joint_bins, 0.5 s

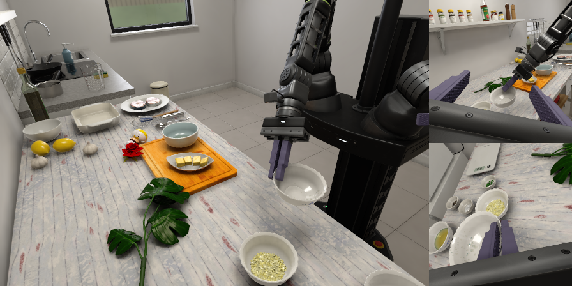R joints -61 41 -32 112 134 7 65, 565 145 1008, 60 43 -68, 38 -89 -24, 7. L joints -23 -37 -75 128 40 68 36, 359 347 1170, 72 -69 -7, -66 -64 -39, 110. Torso joints 595. Camera 935 505 1394, -43 -75 -50, -85 52 -5

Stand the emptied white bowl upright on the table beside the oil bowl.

132 183 141 93 161 173 122 0 129 128 129 128 128 128 129 255 127
